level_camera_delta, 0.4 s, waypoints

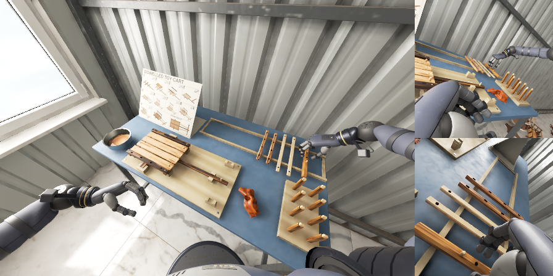R 479 531 392, 0 100 0, -87 0 49, 28, tips 15 25 125, 24 68 125, 7 68 125, -10 40 66, -22 39 59. L -222 466 142, 80 33 -51, -57 16 -80, 20, tips 15 -29 124, 21 -64 126, 4 -64 125, -12 -65 122, -28 -67 110. Base. Camera 580, 0 73 69, 100 0 0

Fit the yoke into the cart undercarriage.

R500518501500500500500t500500500l500500500 L500500500500500500501t500501501i500500500m500500500l500500500
